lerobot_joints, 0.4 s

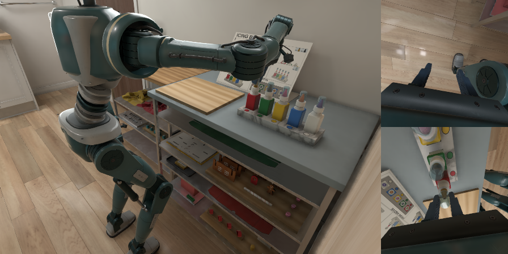R joints 86 67 -76 83 -79 96 109, 478 -397 1016, 0 24 -97, -100 2 1, 23. L joints 26 40 -117 73 -162 28 -86, 144 290 462, -1 0 -100, -1 -100 0, 61. Torso joints 395. Base. Camera -311 -790 1309, 61 59 -53, 70 -71 1
{"right_j1.pos": 85.9, "right_j2.pos": 67.2, "right_j3.pos": -75.6, "right_j4.pos": 83.2, "right_j5.pos": -79.3, "right_j6.pos": 96.2, "right_j7.pos": 109.0, "right_grip.pos": 21, "left_j1.pos": 26.3, "left_j2.pos": 40.2, "left_j3.pos": -116.6, "left_j4.pos": 73.4, "left_j5.pos": -161.8, "left_j6.pos": 27.8, "left_j7.pos": -86.5, "left_grip.pos": 56, "t1.pos": 395.1, "forward.pos": 0.0, "left.pos": 0.0, "turn_left.pos": 0.0}

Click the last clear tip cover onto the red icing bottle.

{"right_j1.pos": 83.7, "right_j2.pos": 67.4, "right_j3.pos": -76.1, "right_j4.pos": 83.3, "right_j5.pos": -79.7, "right_j6.pos": 93.7, "right_j7.pos": 108.2, "right_grip.pos": 12, "left_j1.pos": 26.4, "left_j2.pos": 40.2, "left_j3.pos": -116.7, "left_j4.pos": 73.5, "left_j5.pos": -161.5, "left_j6.pos": 27.9, "left_j7.pos": -86.6, "left_grip.pos": 56, "t1.pos": 395.0, "forward.pos": 0.0, "left.pos": 0.0, "turn_left.pos": 0.0}
